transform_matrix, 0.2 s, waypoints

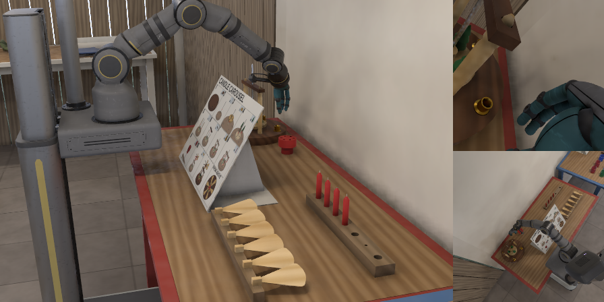R 610 106 129, 3 2 -100, 64 77 3, 26, tips 13 20 105, 20 59 105, 5 59 106. Base. Camera 20 -1516 594, 22 92 -34, 97 -24 -2
matrix: -0.770 0.637 0.034 0.610 0.638 0.770 0.017 0.106 -0.016 0.035 -0.999 0.129; gripper: 0.026; thumb: 0.013 0.020 0.105; index: 0.020 0.059 0.105; middle: 0.005 0.059 0.106
base: 0.000 0.000 0.000

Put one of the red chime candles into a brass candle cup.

matrix: -0.771 0.636 0.034 0.611 0.637 0.771 0.015 0.108 -0.016 0.033 -0.999 0.129
base: -0.002 -0.014 0.000
